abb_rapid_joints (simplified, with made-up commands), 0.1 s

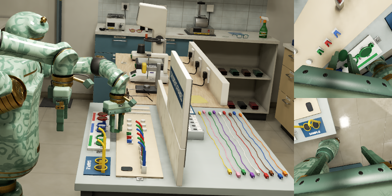R joints 34 139 -12 131 164 -91 45, 286 -379 227, 0 0 -100, 0 -100 0, 110. L joints 98 22 -88 100 125 -110 56, 466 54 51, 0 -1 -100, -85 -53 1, 28. Torso joints 289. Base. Camera 436 -1874 751, 7 96 -28, 100 -6 6
T_ROB_R: MoveAbsJ [33.5,139.2,-11.7,130.5,163.7,-91.0,45.4], v10, fine, tool0;
T_ROB_R: g_MoveTo 110.0;
T_ROB_L: MoveAbsJ [98.0,22.2,-88.3,100.4,124.9,-110.4,55.9], v10, fine, tool0;
T_ROB_L: g_MoveTo 27.9;
Set_torso [288.7];
Set_base [0.0,0.0,0.0];

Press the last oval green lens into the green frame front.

T_ROB_L: MoveAbsJ [97.4,23.2,-87.8,105.6,125.2,-111.8,50.7], v300, fine, tool0;
T_ROB_L: g_MoveTo 24.0;
Set_base [-0.1,-0.2,0.0];
